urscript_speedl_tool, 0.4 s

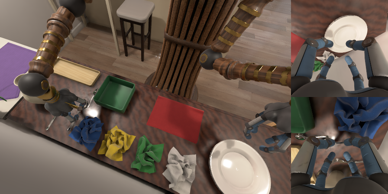R -364 681 275, 3 100 7, -91 5 -40, 45, tips 0 -32 178, 32 0 179, 0 33 179, -34 0 178. L 471 557 110, -14 93 -35, 97 6 -23, 60, tips 0 40 179, 39 0 179, 0 -39 179, -40 0 179. Base. Camera 745, 2 88 47, 100 -2 0

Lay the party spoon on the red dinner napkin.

speedl(in_tool([0.003, 0.000, 0.032, 0.00, 0.00, 0.00]), a=5) # right
rq_move(208) # right
set_thumb([0.000, 0.006, 0.000]) # right
set_index([-0.007, 0.000, -0.002]) # right
set_middle([0.000, -0.007, -0.002]) # right
set_ring([0.009, 0.000, 0.000]) # right
speedl(in_tool([0.000, 0.000, 0.000, 0.00, 0.00, 0.00]), a=5) # left
rq_move(177) # left
set_thumb([0.000, 0.000, 0.000]) # left
set_index([0.000, 0.000, 0.000]) # left
set_middle([0.000, 0.000, 0.000]) # left
set_ring([0.000, 0.000, 0.000]) # left
set_base([0.000, 0.000, 0.000])
